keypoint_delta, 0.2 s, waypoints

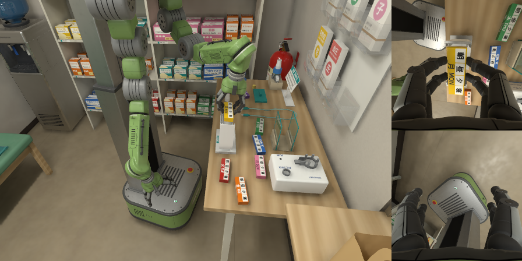R -192 948 643, 24 96 16, -80 29 -52, 126, tips 18 -74 147, 18 74 147, -18 74 147, -18 -74 147. L 120 562 778, -10 99 8, 99 11 -10, 30, tips 18 23 146, 18 -24 146, -18 -23 146, -18 23 146. Base. Camera 1508, -2 66 75, 100 3 0

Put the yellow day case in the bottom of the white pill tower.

R500500500t500500500i500500500m500500500r500500500 L498504500488497503517501500t500484494i500523491m500523492r500478492
